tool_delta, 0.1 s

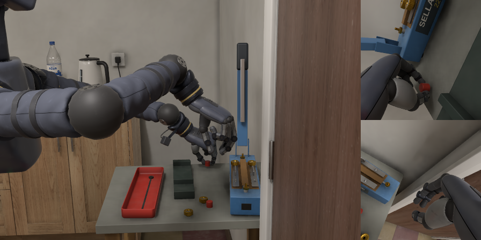R 81 323 1005, 0 100 0, 99 0 -10, 11, tips 15 34 125, 23 59 125, 7 60 126, -10 40 66, -21 39 60. L 82 501 1407, 19 90 40, -93 3 36, 4, tips 15 -33 124, 16 -60 125, 6 -44 67, -10 -40 59, -21 -39 54. Base. Camera 525, -1 24 97, 100 2 0

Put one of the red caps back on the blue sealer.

R500500500500500500499t500500500i500499500m500500500r500500499l500500500 L489499476500500500496t501490497i501510497m500500498r500499498l500500498 B500500500
